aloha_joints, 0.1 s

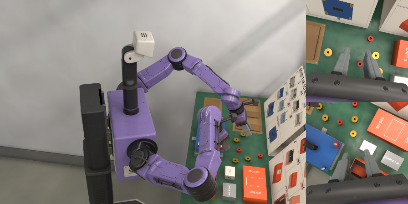R joints 128 57 78 132 69 92 30, 427 -133 164, 42 14 -90, 30 -95 0, 34. L joints 118 17 68 89 75 71 33, 592 -11 116, 46 -15 -88, -32 -95 0, 34. Torso joints 565. Base. Camera -98 -1337 1325, 14 79 -59, 98 -18 0
[2.065, 0.303, 1.195, 1.549, 1.308, 1.241, 0.582, 0.36, 2.226, 0.994, 1.365, 2.301, 1.204, 1.604, 0.530, 0.36, 0.565, 0.000, 0.000, 0.000]

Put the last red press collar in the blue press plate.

[1.952, 0.149, 1.242, 1.277, 1.366, 1.171, 0.368, 0.36, 2.226, 0.993, 1.365, 2.301, 1.202, 1.604, 0.537, 0.36, 0.565, 0.000, 0.000, 0.000]
